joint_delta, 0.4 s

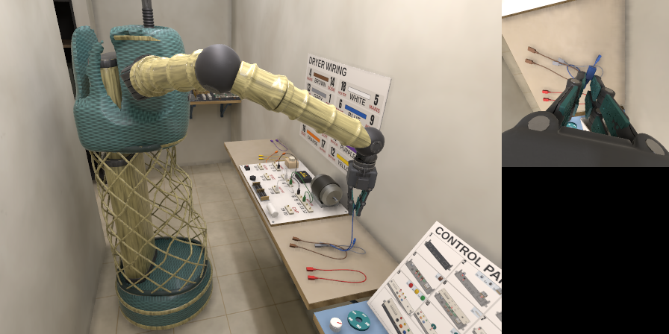R joints 115 53 37 78 114 63 -65, 815 -569 1024, 0 0 -100, 97 -22 0, 12. Torso joints 797. Base. Camera 442 -1426 1589, 3 89 -45, 100 -2 3

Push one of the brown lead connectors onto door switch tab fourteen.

R500500500500500500500498 B500500500
